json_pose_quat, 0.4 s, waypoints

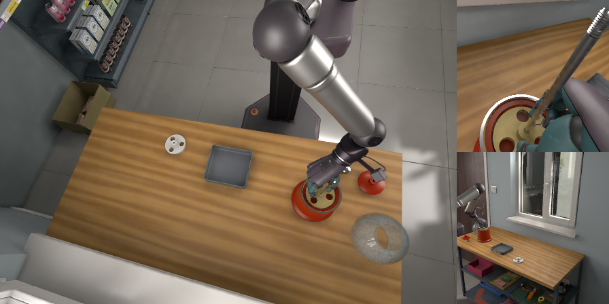R 551 174 155, 29 16 -94, 49 -87 0, 20, tips 15 22 124, 15 71 126, 6 43 75, -10 40 66, -21 39 60. Base. Camera 735 28 939, -31 -20 -93, -23 96 -14
{"arm": {"position": [0.551, 0.174, 0.155], "rotation": [0.042, -0.953, -0.251, -0.161], "gripper": 0.020, "thumb": [0.015, 0.022, 0.124], "index": [0.015, 0.071, 0.126], "middle": [0.006, 0.043, 0.075], "ring": [-0.010, 0.040, 0.066], "little": [-0.021, 0.039, 0.060]}, "base": [0.000, 0.000, 0.000]}

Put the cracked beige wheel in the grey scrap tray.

{"arm": {"position": [0.551, 0.175, 0.142], "rotation": [0.042, -0.953, -0.252, -0.163], "index": [0.015, 0.071, 0.125]}}
